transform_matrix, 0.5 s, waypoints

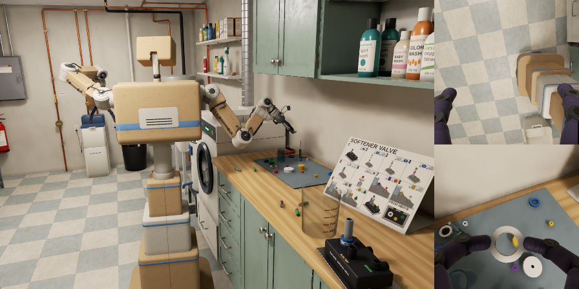R 7 -750 218, -21 -68 -71, -96 30 0, 36, tips 0 -26 130, 0 26 131. L 364 367 276, 0 0 -100, 0 -100 0, 126, tips 0 75 146, 0 -74 147. Base. Camera -1730 -66 642, 96 -13 -26, -14 -99 -2
right matrix: -0.209 -0.955 -0.209 0.007 -0.676 0.296 -0.675 -0.750 0.707 0.000 -0.707 0.218; gripper: 0.036; thumb: 0.000 -0.026 0.130; index: 0.000 0.026 0.131
left matrix: 1.000 0.000 -0.001 0.364 0.000 -1.000 0.000 0.367 -0.001 0.000 -1.000 0.276; gripper: 0.126; thumb: 0.000 0.075 0.146; index: 0.000 -0.074 0.147
base: 0.000 0.000 0.000

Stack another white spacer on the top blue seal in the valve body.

right matrix: -0.208 -0.955 -0.209 0.008 -0.676 0.295 -0.675 -0.750 0.707 0.001 -0.707 0.218; gripper: 0.020; thumb: 0.000 -0.023 0.129; index: 0.000 0.022 0.129
left matrix: 1.000 0.000 -0.002 0.365 0.000 -1.000 0.001 0.367 -0.002 -0.001 -1.000 0.276
base: -0.063 -0.033 -0.276
